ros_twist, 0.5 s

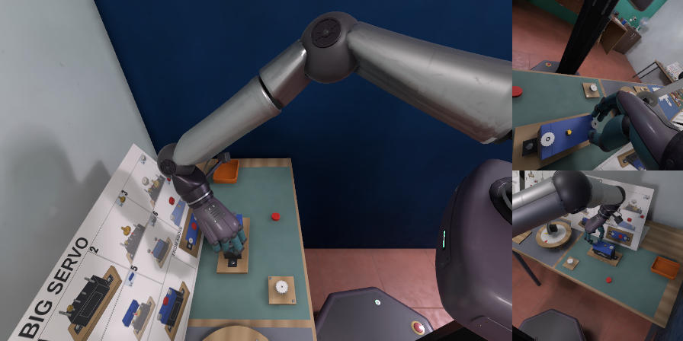R 503 192 92, -1 0 -100, -100 9 1, 24, tips 15 27 124, 24 66 125, 7 66 125, -10 40 64, -21 39 59. Base. Camera 257 384 616, 46 -57 -69, -79 -61 -3

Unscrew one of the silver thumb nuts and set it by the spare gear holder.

twist: {linear: {x: 0.000, y: -0.001, z: 0.013}, angular: {x: 0.00, y: -0.01, z: -2.02}}
gripper: {position: 0.023}
thumb: {thumb_x: 0.000, thumb_y: 0.000, thumb_z: 0.000}
index: {index_x: 0.000, index_y: 0.000, index_z: 0.000}
middle: {middle_x: 0.000, middle_y: 0.000, middle_z: 0.000}
ring: {ring_x: 0.000, ring_y: 0.000, ring_z: 0.003}
little: {little_x: 0.001, little_y: 0.000, little_z: 0.003}
cmd_vel: {linear: {x: 0.000, y: 0.000}, angular: {z: 0.000}}
